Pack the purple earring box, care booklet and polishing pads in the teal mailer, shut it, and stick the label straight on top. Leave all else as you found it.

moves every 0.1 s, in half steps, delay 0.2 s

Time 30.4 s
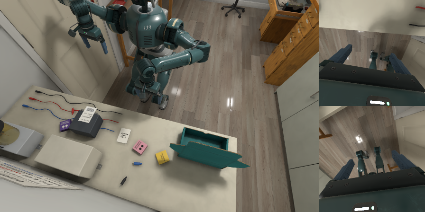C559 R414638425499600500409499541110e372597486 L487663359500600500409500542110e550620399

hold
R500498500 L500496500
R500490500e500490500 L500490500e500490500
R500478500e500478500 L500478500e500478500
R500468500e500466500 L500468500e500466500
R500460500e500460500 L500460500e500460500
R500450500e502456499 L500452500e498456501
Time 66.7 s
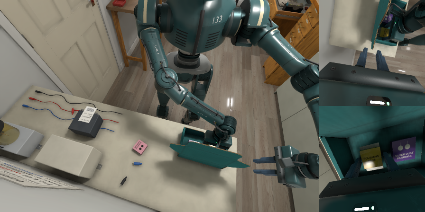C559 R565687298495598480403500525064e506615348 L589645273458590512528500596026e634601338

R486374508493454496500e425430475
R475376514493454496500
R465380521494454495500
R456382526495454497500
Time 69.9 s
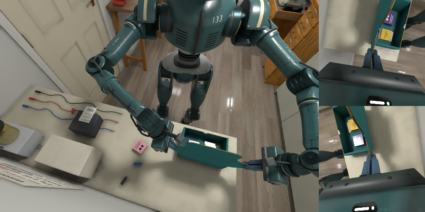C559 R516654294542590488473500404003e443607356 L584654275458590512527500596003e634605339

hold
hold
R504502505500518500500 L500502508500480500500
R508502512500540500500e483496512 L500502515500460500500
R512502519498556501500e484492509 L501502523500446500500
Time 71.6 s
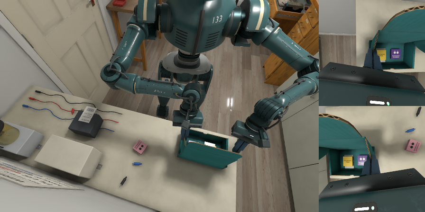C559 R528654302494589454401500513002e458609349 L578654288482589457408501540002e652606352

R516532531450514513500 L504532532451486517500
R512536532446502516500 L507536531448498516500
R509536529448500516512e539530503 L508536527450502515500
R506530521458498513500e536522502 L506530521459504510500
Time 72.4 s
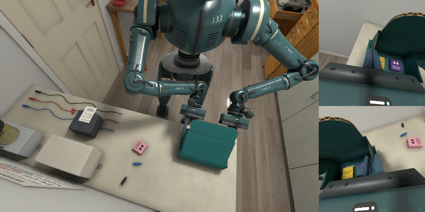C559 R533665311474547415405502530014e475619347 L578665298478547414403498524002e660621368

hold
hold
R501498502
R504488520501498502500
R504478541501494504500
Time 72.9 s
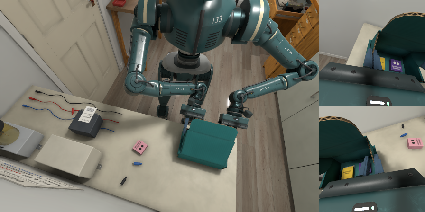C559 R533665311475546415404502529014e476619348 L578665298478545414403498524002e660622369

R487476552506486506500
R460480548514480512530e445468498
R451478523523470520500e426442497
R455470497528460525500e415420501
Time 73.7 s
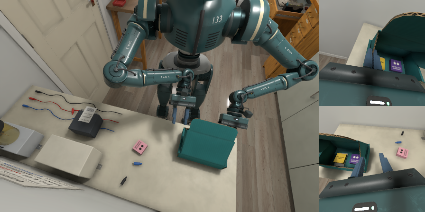C559 R524655319491560421402480495044e457603348 L578665298478545414403498524002e660622369

R491442457541446531500
R495444457541446531500
R516456464541446531500
R545470470541444531500
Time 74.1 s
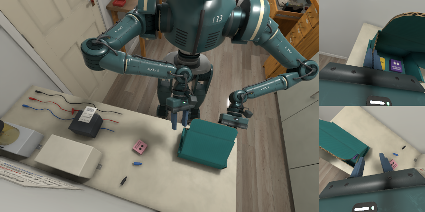C559 R522643310502580440420466452044e448583351 L578665298478545414403498524002e660622369

R575488477539444532500
R589498483536448531500
R582510500528462523500
R558520514516478512500
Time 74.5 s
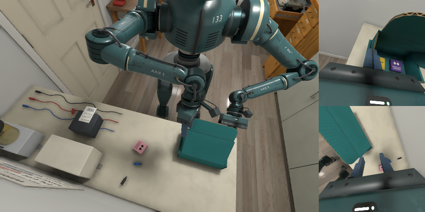C559 R530636303500594466454470416044e460575347 L578665298478546414403498524002e660622369

R535528525504492505500
R521532529495498504500e514506498
R514540527489500503500e508502500
R508548520484500503500
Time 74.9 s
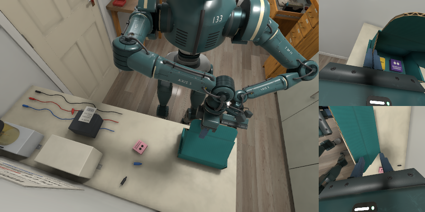C559 R544639305494597479474478406044e477577343 L578665298478545414403498524002e660622369

R502548508484500503500
R499540498486500502500
R500518500494500502500
R502496506504500499500 L498498501502500499512
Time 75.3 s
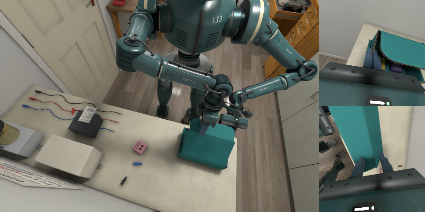C559 R546647309491595470475468408044e479578343 L578665298478545413403498524002e660622369

R503486511508500498500
R503486510508502498500 L500500500
R502490506
R500496500501500498500
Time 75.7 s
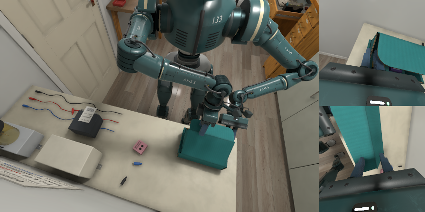C559 R546647310491595470476469408044e479579343 L578665298478545414403498524014e660622369

hold
hold
L505490517499504498500
L515480535499506498500
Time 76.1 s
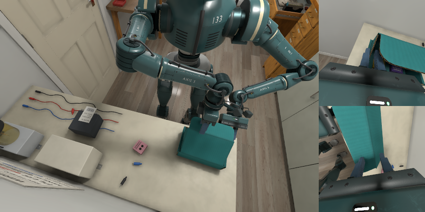C559 R546646311493596472475471408044e479578343 L578665298478546414403498524014e660622369

L536476537499506498500e537454533
R498502501 L555478523501506498500
R499506504 L565480493511504495500
R502512506 L564482470522502491500
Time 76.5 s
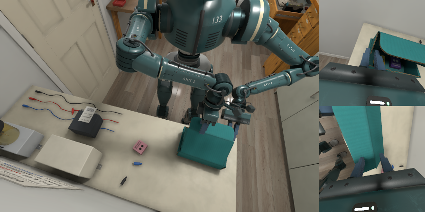C559 R546646311493596472475471408044e478578343 L582662304476546414404499527014e664617373

R502514506499502502500 L550480460533500490500
R502512506 L530478462538498488500
R502510506 L518476463540498488540
R502512506 L502482458546500486540
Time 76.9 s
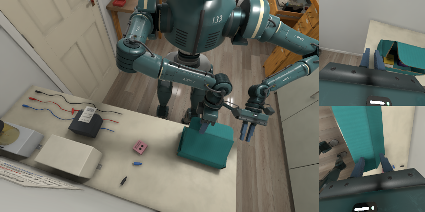C559 R546648312492596472474470408044e479579343 L595657300477559422404500529014e670605378

R502514508 L484490446554500484540
R502516508500502500500 L455502441556502485540
R502516508 L432514441554502486540
R502514508498502501500 L422520442550500485540e375498383
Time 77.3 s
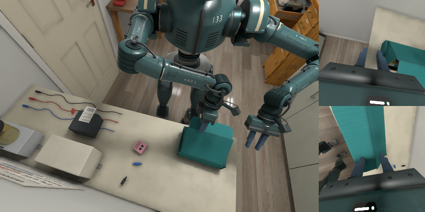C559 R547650313491595471474470408044e480580342 L596653290485583446404501528032e664603365

R502514508 L422520444546500486540
R502510506 L420520455538500493540
L411528475532500501500
L404534494522500512500
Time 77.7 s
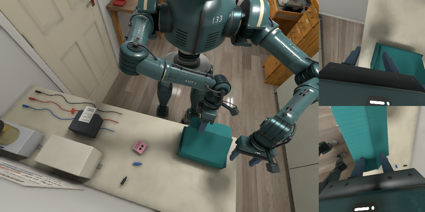C559 R547653315491595471473469409044e481581342 L580657277493598480404499529068e638603340

R500502500 L397540512517502522500
L403538519512500526500
L420532518508500520500
L447520510504500513500
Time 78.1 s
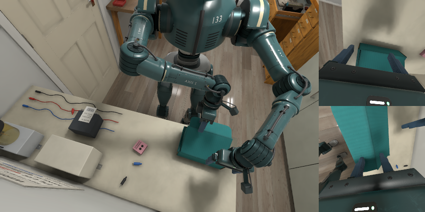C559 R547653315491595471473469409044e481582342 L560663276486599500405486529099e617607333

L471510507502500508500e487504500
L490504501501500504500
hold
hold
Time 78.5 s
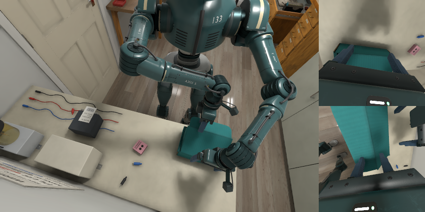C559 R547653315491595471473469409044e481582342 L547668278475597504407475528099e611611332

hold
L501518502
L499538504500502500500
L499554511500504500500
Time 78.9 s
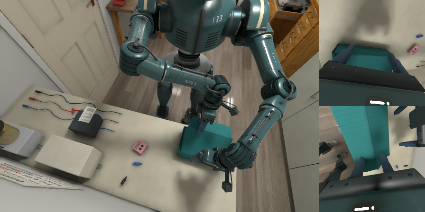C559 R547653315491595471473469409044e481582342 L547668278474597505408474529099e610611332

L500556513500504500500
R499508498496502501500 L503544516
R498516494492502502500 L505528517
R498522492489502503500 L505512511
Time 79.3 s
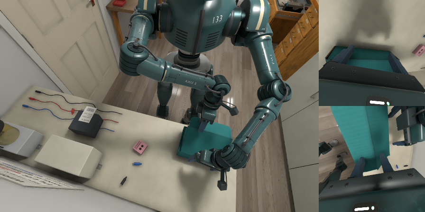C559 R547653315491595471473469409044e481582342 L547678280475597505408474530099e610616334

R497522490485502505500e515498500
R495522485485502505500
R494522481485500505500
R494522479489500503500
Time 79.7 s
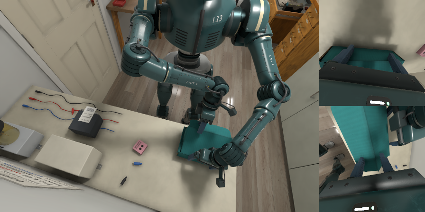C559 R547657315489593464472463411045e483582342 L548681282474597505408474531100e612618335

R494522481490500503500
R495520485492502502500
R497522490492502502500
R499524496490500503500
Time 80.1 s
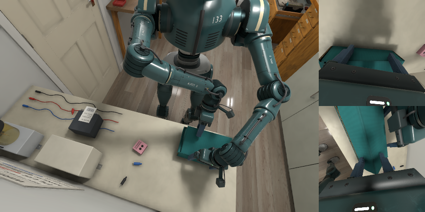C559 R546661312487590458473456415045e484584342 L548681282474597505408474531100e612618335

R500526500489500503500
R501528502487500504500
R501526504489500505525
R502520508500500500500
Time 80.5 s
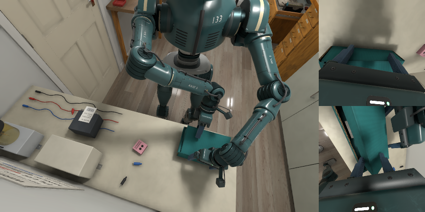C559 R546665312485587453474451417045e486586342 L548681282474597505408474531100e612618335

R503512511513502496500
R505508515525502492500
R505506517529500491500
R505516515520500492500e487508500
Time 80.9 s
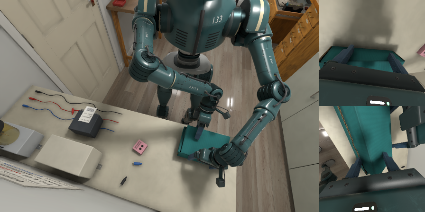C559 R547670314485587453474451417067e488589341 L548682282474596505408474530099e612618335

R504530513511500497500
R503536510506500498500
R502536506
R501530504
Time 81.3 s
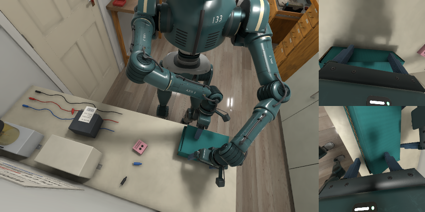C559 R548672316489594466471465411070e485591341 L548682282475597505408474531099e612618335

R501522502
R501514502
hold
hold
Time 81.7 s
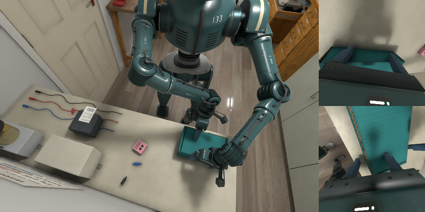C559 R548678317490594467471466411070e486595341 L548682282475597505408474531099e612618335

hold
hold
R499484502
R493462504500500500460
R465450509492500502460
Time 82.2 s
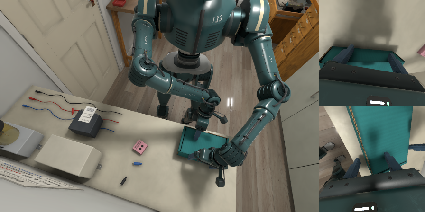C559 R548678317490594467471465411070e486595342 L548682282475597505408474531099e612618335

R432452516483498505460e447452504 L500496500
R407464518473492500468e422452511 L499482496
R394474515467486493500 L498466492
R387484513463480488500 L495452491
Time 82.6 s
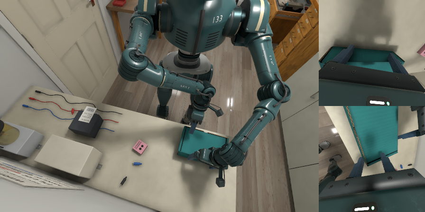C559 R538668320488590459473457414045e479588342 L548681282475597505408474531099e612618335

R386488511461474482500 L496446495497500497460e503468489
R388490511461472482500 L502452508495500491460
R391488512461472482500 L511462524493498483460
R393490514463474482500e352520631 L516470539489498478460
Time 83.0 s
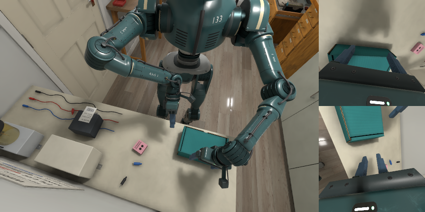C559 R514665322506576436481438424026e453583349 L547671281476597504408476531089e612613333

R393490518466476483500 L516474547489498476460
R396492521471480488500 L515480542492500480460
R399496524476484490500e414534693 L511486530493500483466
R407498524481486491500e446534688 L508492519495500489500
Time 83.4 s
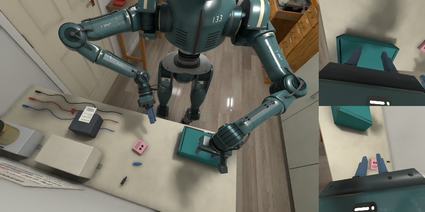C559 R492663326528556422484422439026e421586376 L550665289491600496405493531053e617608333

R420500524488490493500e475530658
R430500523491494497500 L501498502
R434500522493494498500 L500502500502500499500
R437502521e502500575
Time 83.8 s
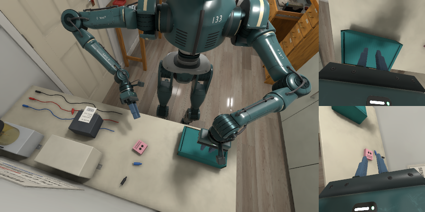C559 R474663331538544419484417447026e408593413 L551663293498600493405500531024e619606333

R442504522498496501500e504494555
R446504523e504490541
R446504523499498498500e504486532
R437504525499498498500e506474525 Le500502500
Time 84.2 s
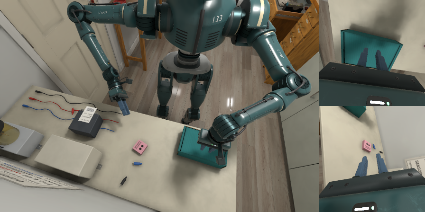C559 R460663336540542419486415449026e409594430 L551663293498600493405500531024e618606333

R428506530499496498500
R421508536500496500500
R408508540500496500500
R394510545500496500500
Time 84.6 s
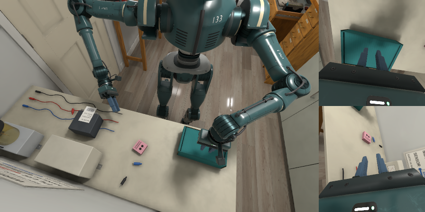C559 R446665341541542419486415449026e410589436 L551663293498600494405500531024e618606333

R387510547502496499500e500478494
R392508545e498486488
R411508537500498500500e497494484
R435506526e496500480
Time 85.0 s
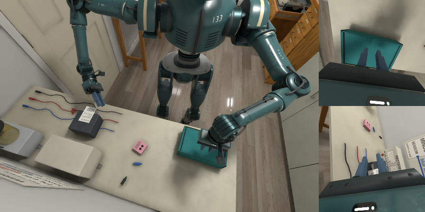C559 R423666351543542420487415448026e411583438 L551663293498600493405500531024e618606333

R460504514500498500500e497504489
R483502507e499502496
hold
R500502500
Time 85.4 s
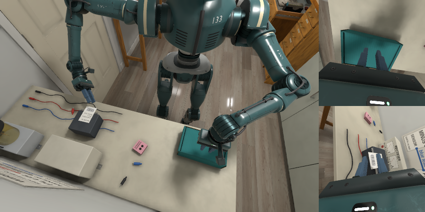C559 R411668356545542421488415448026e410582435 L551663293498600493405500531024e618606333

hold
hold
R500510494
R500520485
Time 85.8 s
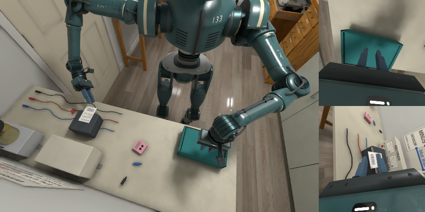C559 R411668356544542421488415448026e410583435 L551663293498600494405500531024e618606333

R496522474
R495518468
R495512470500502500500
R495508476500502500474
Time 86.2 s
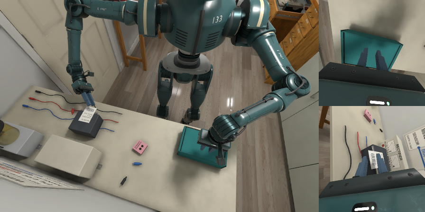C559 R410671352545542421488415448026e409586432 L551663293498600494405500531024e618606333

R496500487
R498496494
hold
hold
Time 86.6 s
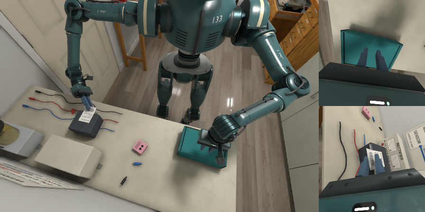C559 R409672348544542421487416448013e409589430 L551663293498600493405500531024e618606333

hold
hold
hold
R501478498
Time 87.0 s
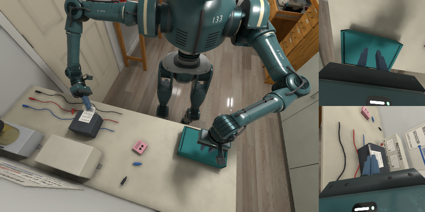C559 R409672347544542420487415449000e409588430 L551663293498600493405500531024e618606333

R505454494
R520442483
R546446472e507462515
R577462456500502500500e503470495
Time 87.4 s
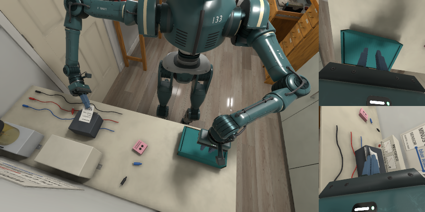C559 R410666347544542420487415448000e409586432 L551663293498600494405500531024e618606333

R600482445e499486482
R613492439500504500500
R614492440
R599492449498502501500
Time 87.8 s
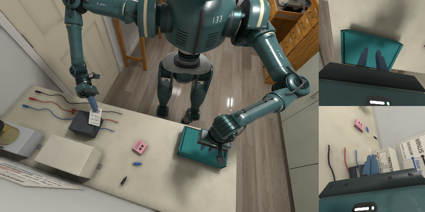C559 R427659337543542420487415448000e410580432 L552663293498600494405500531024e618606333

R585494456498502501500
R571496460500504500500
R558496470
R542498479
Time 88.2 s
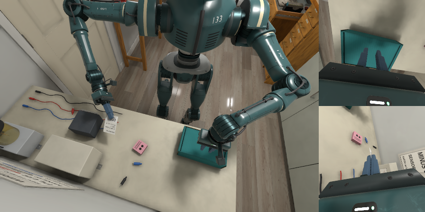C559 R448657326541542419486415449000e409587428 L551663293498600493405500531024e618606333

R531500484
R529498485498502501500
R529498485
R531498484500502500500
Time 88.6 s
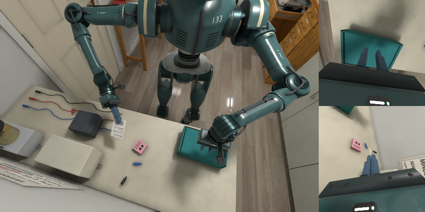C559 R457657322541542419485415449000e408593424 L551663293498600493405500531024e618606333

R531500484
R540500481
R556500477501502502500
R568500475
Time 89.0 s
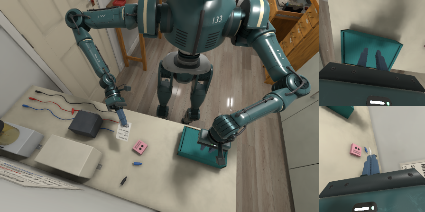C559 R464657319540541418484415449000e408597421 L551663293498600493405500531024e618606333

R578502474
R596502473500502500500
R617504471e528544400
R627506476
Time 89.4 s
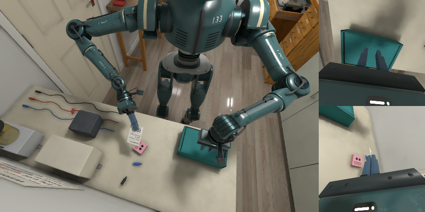C559 R479656313539542418485415449000e409603410 L551663293498600493405500531024e618606333

R630504481
R630508488
R631508490
R631508490e593552407
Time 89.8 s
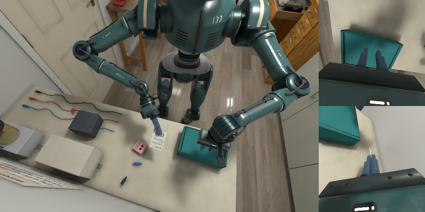C559 R506657309539541418484415450000e418613388 L551663293498600493405500531024e618606333

R631508490e603544412
R631508490e611542425
R625506491e611538439
R608504492502500499500e599528455
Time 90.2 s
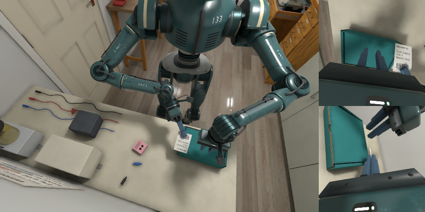C559 R534659306539541418484415450000e437625369 L551663293498600493405500531024e618606333

R582504494e579520472
R548504498500500500500e546510486
R521502500
hold
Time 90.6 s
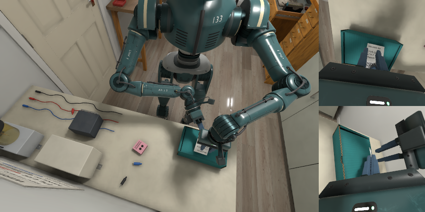C559 R555660305539542418484415449000e458631359 L552663293498600494405500531024e618606333

hold
hold
hold
R501510502500498500500 L501510502
R503522503 L501520504
